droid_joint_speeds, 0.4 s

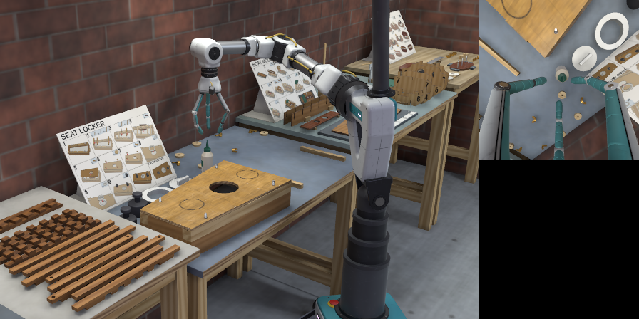R joints 130 66 -116 94 -76 94 -124, 515 -362 200, 0 1 -100, 86 -51 -1, 60, tips 0 -37 199, 31 18 199, -32 18 199. Torso joints 281. Base. Camera 766 1832 971, -15 -91 -37, -99 16 1

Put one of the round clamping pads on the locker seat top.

[-0.25, 0.18, -0.15, -0.27, -0.16, -0.32, -0.45, 0.65, 0.000, 0.000, 0.000, 0.000, 0.000, 0.000, 0.000, 0.000, 0.000, 0.002, 0.000, 0.000, 0.000]
